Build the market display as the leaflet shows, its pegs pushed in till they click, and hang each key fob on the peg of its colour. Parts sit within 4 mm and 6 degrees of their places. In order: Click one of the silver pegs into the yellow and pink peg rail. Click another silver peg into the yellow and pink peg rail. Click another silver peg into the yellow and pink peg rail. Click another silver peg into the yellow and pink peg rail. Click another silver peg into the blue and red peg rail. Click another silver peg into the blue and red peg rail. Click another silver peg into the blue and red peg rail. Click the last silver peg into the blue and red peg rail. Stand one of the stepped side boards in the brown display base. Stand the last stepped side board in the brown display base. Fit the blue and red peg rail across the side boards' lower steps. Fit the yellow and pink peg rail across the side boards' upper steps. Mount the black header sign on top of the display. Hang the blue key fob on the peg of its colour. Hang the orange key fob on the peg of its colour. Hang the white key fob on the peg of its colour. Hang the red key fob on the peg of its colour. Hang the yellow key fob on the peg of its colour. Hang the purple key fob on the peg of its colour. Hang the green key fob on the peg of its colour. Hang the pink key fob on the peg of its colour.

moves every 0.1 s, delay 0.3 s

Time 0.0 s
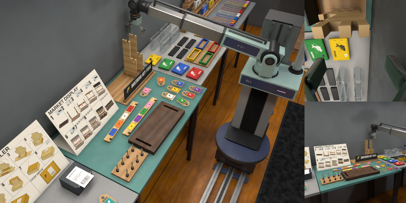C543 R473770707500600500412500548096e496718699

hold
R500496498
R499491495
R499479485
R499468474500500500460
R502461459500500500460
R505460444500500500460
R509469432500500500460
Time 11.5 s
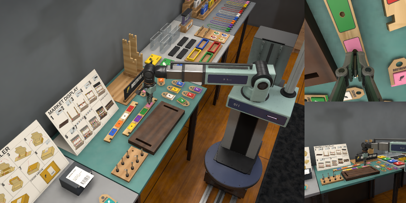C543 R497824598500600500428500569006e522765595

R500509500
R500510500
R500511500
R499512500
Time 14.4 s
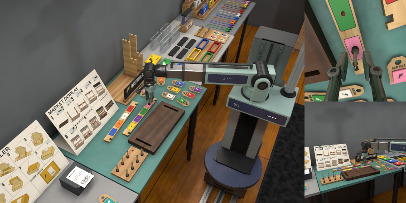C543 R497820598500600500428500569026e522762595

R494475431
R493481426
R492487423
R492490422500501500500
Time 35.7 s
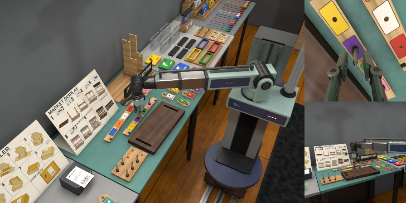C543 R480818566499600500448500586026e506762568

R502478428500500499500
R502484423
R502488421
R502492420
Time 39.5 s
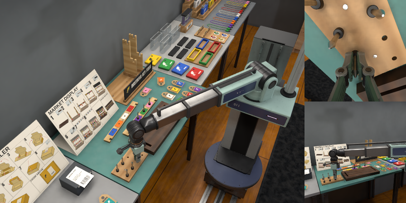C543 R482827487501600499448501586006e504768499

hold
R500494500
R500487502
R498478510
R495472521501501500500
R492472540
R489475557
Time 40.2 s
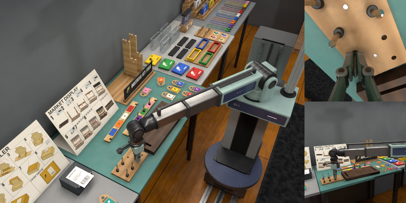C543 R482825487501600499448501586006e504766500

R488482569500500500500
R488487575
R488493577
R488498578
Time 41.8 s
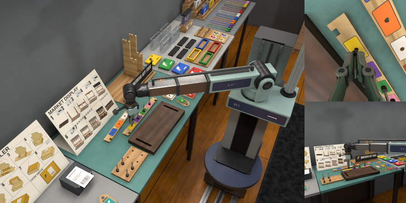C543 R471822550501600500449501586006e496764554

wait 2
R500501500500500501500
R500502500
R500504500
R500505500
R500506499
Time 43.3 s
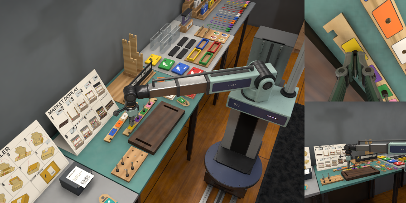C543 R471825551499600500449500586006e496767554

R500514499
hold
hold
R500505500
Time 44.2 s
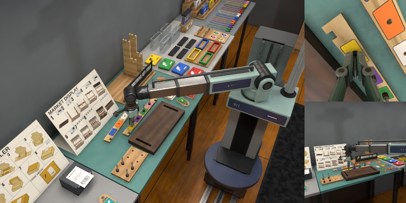C543 R471827551500600500449500586006e496768554

hold
R500499500
R500494500
R500486500
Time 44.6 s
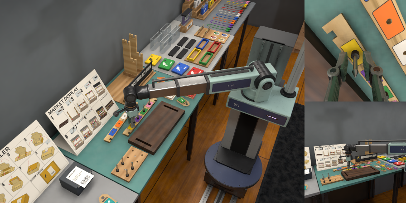C543 R471826551499600500449500586026e496768554

R500473500
R500462498
R499455487
R497455472
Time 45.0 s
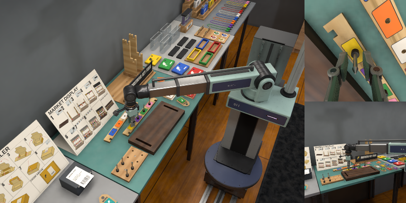C543 R471824551500600500449500586026e496767554

R494462453
R492470438
R491479428
R490485423
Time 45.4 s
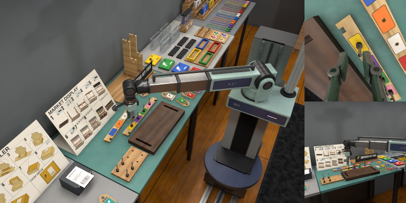C543 R471809544499600500449500586026e496753549

R490490421
R490494420
R490500419
R490505421
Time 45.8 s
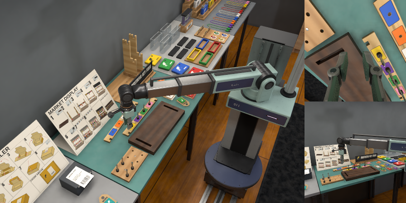C543 R468804524499600500449499586026e493749534

R492512428
R493518437
R495520453
R496518468
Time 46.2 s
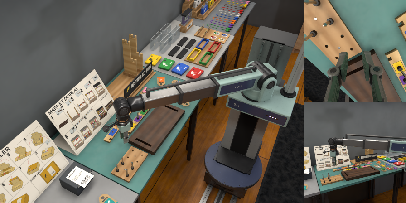C543 R465804500499600500449499586026e489748512

R498514482
R499510490
R500506495
hold
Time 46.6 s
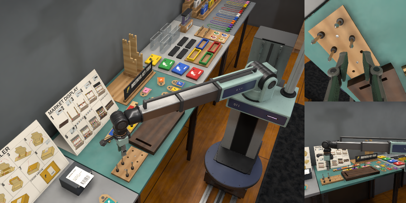C543 R463809485499600500449499586026e486753496

hold
hold
R500505500500499499500
R500511501
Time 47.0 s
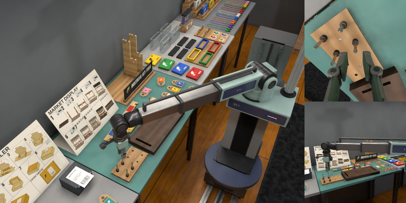C543 R463811483499600500449500586026e486755494

R500519501
R500525501
R500529500
R500530500
R500526500
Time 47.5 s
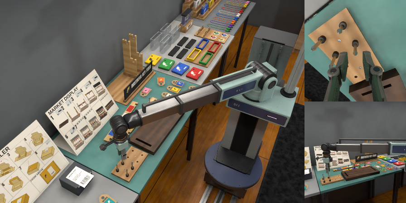C543 R463815483500600500448500585026e485757494

R500520500
R500514500
R500509500
hold
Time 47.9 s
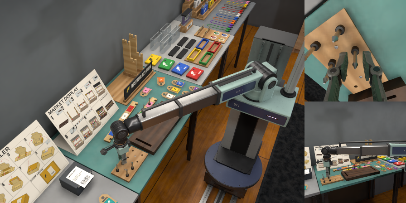C543 R463823483500600500448500585026e485765494

hold
hold
R500500500500500500474
hold
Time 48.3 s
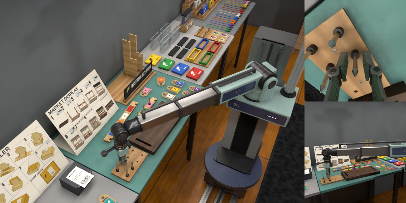C543 R463826483500600500448500585026e485768494

hold
hold
hold
hold
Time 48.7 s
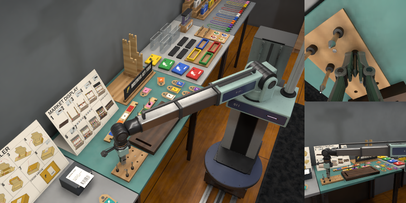C543 R463827483500600500448500585007e485768494

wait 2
R500494500
R500486501
R499476510
R499468523500501500500
R499466542500502501500
R499468559501503501500
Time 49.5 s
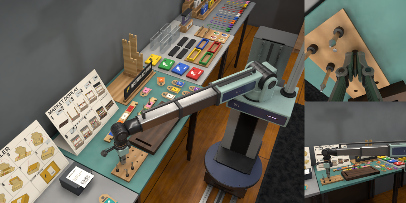C543 R463825483500600500448500585006e485767494

R500474572501504501500
R500480578501504500500
R501486581500505500500
R501490582500505500500
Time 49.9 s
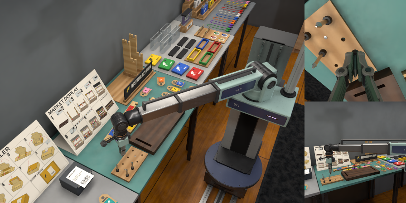C543 R463815493500600500449500586006e486758504

R501493583500505500500
R502496583501505500500
R502498583501506500500
R503500582501507500500
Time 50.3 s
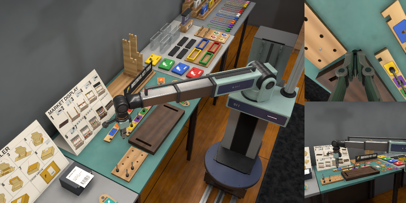C543 R463810518499600500453500589006e487754525

R503503582500507500500
R503507582500508499500
R504512581500509499500
R505518579500510499500
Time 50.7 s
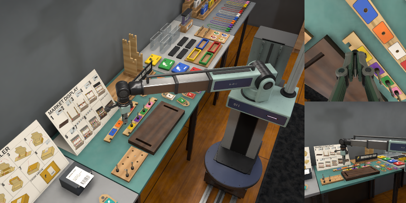C543 R463809544499600500459499591006e488753548

R506523572500508499500
R507527563500505500500
R506526547
R505523532
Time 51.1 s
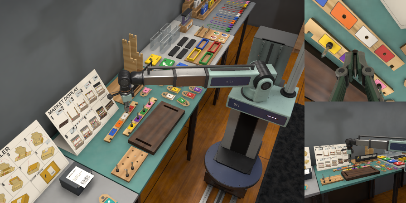C543 R464812569500600500468500595006e489756570

R503516518
R502511509
hold
hold
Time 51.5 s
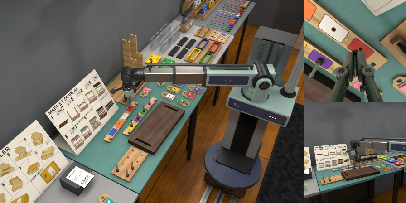C543 R466820586500600499472501596006e491762585

hold
hold
R501501500
hold
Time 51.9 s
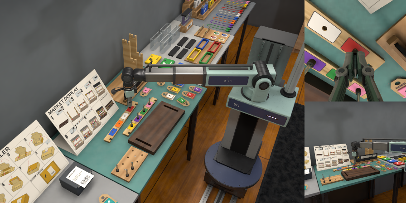C543 R467823588500600500472500596006e492765587

R502502500
R501502500
R501503500
R500503500
R500504500
R500505500
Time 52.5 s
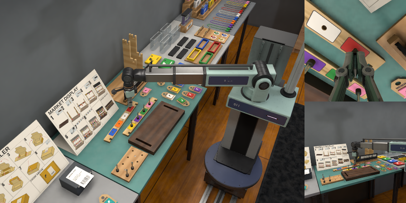C543 R467823588500600500472500596006e492765587

R500506500
R500507500
R500509500
R500510500
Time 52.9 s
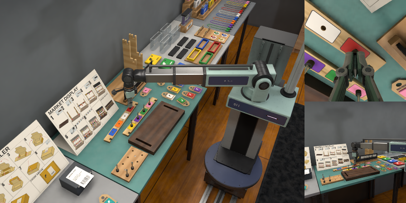C543 R467824588500600500472500596006e492766587

R500510500
R500511500
R500511500
R500511500
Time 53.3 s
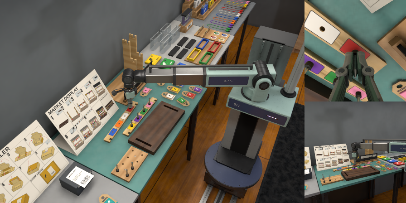C543 R467826588500600500472500596006e492767587

R500512500
hold
hold
hold
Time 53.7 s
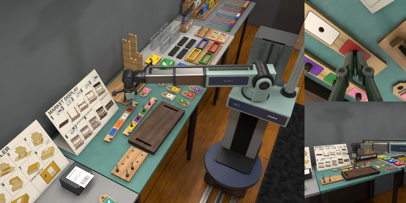C543 R467827588500600500472500596006e492768587

R500505500
R500500500
R500499500
R500499500500500499520
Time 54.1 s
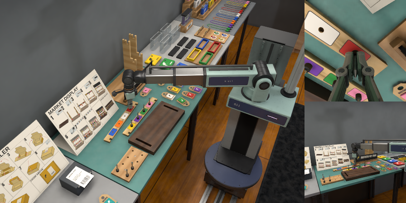C543 R467827588500600500472500596006e492769587

hold
hold
hold
R500499500
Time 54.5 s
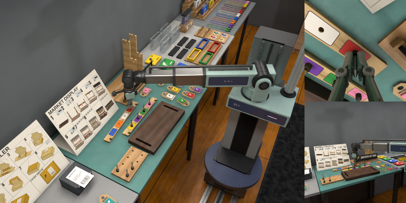C543 R467827588500600500472500596014e492768587

R500494500
R500486500
R500474500
R501463499
R501456489
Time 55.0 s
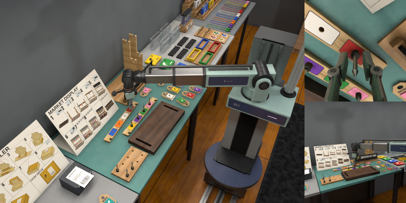C543 R467826588501600500472500596026e492768587

R502455477
R503460458
R504467442
R505474431
